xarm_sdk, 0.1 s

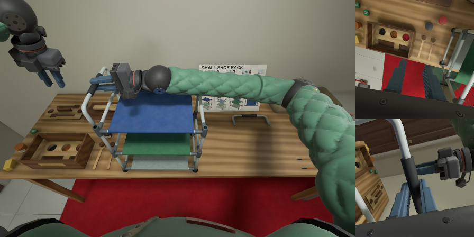R 539 268 1243, 0 100 -9, 0 9 100, 17. L 560 424 1231, 5 15 -99, -1 -99 -15, 30. Base. Head 0 50. Camera 136 3 1558, 63 0 -77, 0 -100 0
right.set_servo_cartesian([538.8, 267.9, 1243.4, 95.0, 0.0, 179.9])
right.set_gripper_position(134)
left.set_servo_cartesian([560.3, 424.1, 1230.6, -171.2, -2.6, -0.8])
left.set_gripper_position(232)
base.move(0.0, 0.0, 0.0)
head.move(0.0, 50.4)

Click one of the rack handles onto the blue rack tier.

right.set_servo_cartesian([538.5, 267.0, 1240.1, 94.8, 0.0, 179.9])
right.set_gripper_position(0)
left.set_servo_cartesian([560.2, 424.0, 1230.4, -171.1, -2.5, -0.8])
base.move(0.0, -0.1, 0.0)
head.move(-0.1, 50.3)
